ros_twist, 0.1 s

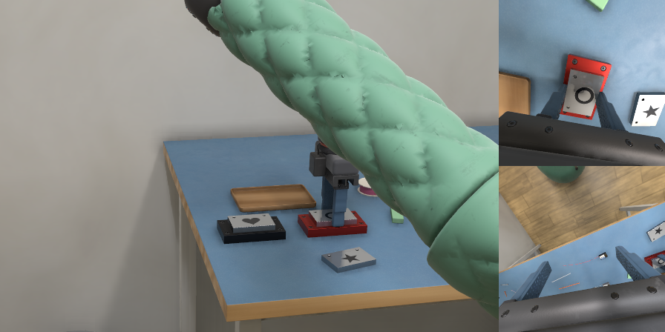R 639 58 257, 0 0 -100, 0 100 0, 110. L 850 369 30, 0 0 -100, -98 -19 0, 50. Camera -511 579 629, 94 -4 -35, -3 -100 3

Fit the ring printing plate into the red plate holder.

right_twist: {linear: {x: 0.003, y: 0.004, z: -0.002}, angular: {x: 0.00, y: 0.00, z: 0.00}}
right_gripper: {position: 0.110}
left_twist: {linear: {x: 0.000, y: 0.000, z: 0.000}, angular: {x: 0.00, y: 0.00, z: 0.00}}
left_gripper: {position: 0.075}
